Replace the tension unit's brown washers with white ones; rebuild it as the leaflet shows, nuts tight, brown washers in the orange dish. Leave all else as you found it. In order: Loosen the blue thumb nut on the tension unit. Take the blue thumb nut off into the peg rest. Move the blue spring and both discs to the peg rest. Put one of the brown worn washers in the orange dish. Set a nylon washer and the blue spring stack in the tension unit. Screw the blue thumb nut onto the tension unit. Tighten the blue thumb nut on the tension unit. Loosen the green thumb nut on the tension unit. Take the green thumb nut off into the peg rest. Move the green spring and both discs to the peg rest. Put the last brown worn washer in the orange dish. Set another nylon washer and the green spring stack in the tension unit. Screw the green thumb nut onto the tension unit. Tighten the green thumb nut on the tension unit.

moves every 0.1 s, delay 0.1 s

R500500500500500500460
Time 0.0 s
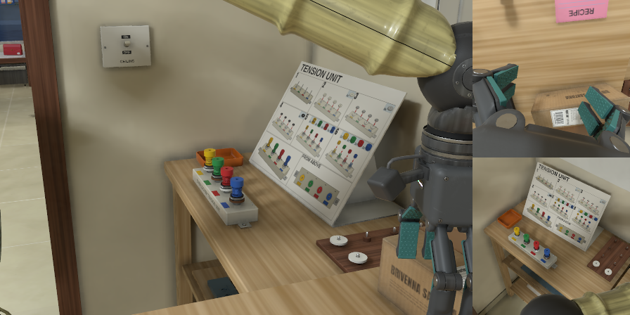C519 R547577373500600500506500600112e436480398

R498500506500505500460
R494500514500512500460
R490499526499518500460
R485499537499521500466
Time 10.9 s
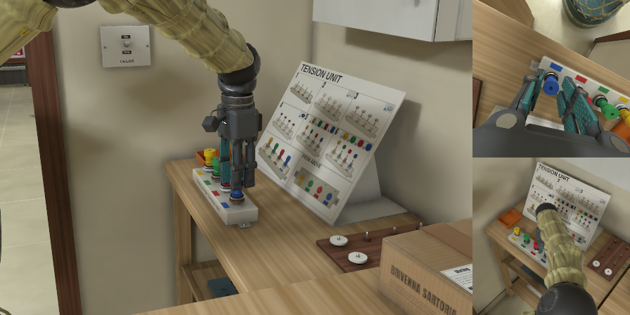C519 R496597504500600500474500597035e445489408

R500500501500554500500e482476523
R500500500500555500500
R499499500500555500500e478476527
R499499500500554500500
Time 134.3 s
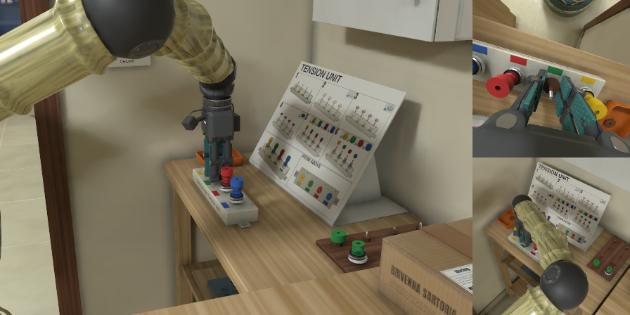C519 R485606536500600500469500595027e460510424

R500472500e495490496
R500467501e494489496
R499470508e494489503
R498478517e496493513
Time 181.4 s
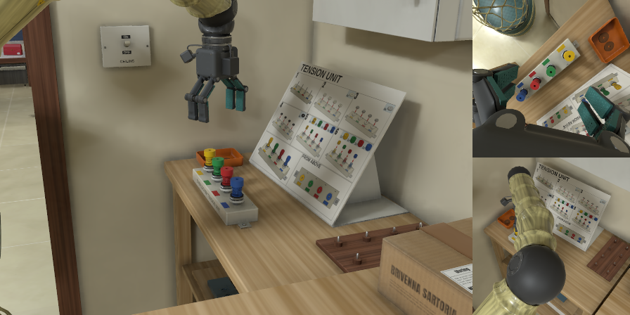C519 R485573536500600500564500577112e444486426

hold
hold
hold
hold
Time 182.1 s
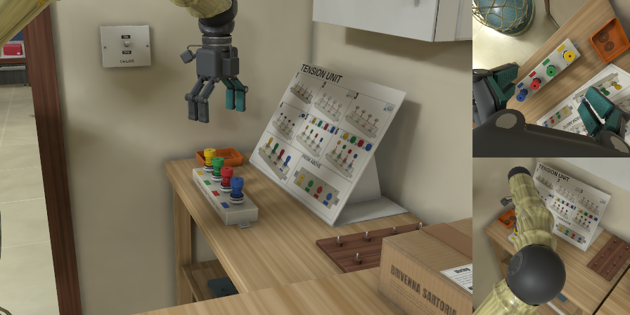C519 R485573535500600500564500577112e444486426

done
